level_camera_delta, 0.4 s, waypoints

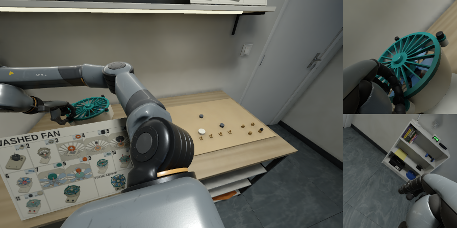R 438 281 -252, 0 100 0, 97 1 25, 96, tips 17 -13 122, 29 106 123, 6 107 125, -18 107 121. L -488 369 406, -1 100 6, 1 6 -100, 3, tips 18 -31 107, 25 -57 108, 6 -45 63, -14 -43 56. Base. Head 76 40. Camera 548, 0 64 77, 100 0 0

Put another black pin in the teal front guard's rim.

R500500500t500500500i500500500r500500500 L501503501500500500497t502494498i500505497m500500500r500500500 B500500500
